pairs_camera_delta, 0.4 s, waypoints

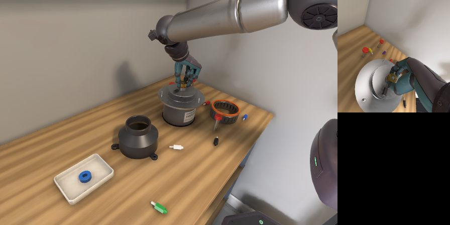R 56 -112 711, -7 80 59, 71 -37 60, 18, tips 20 30 124, 24 65 125, 5 62 124, -10 42 56, -22 41 51. Base. Camera 483, 8 -81 -58

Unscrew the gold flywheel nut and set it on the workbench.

position x=+0 y=-1 z=+1 rotation rx=+0.9 ry=-2.8 rz=-2.3 grip=-14 thumb thumb_x=-8 thumb_y=+35 thumb_z=-16 index index_x=-3 index_y=-18 index_z=-6 middle middle_x=+1 middle_y=-13 middle_z=-6 ring ring_x=+0 ring_y=+2 ring_z=-1 little little_x=+0 little_y=+1 little_z=-1 | base forward=+0 left=+0 turn_left=+0.0
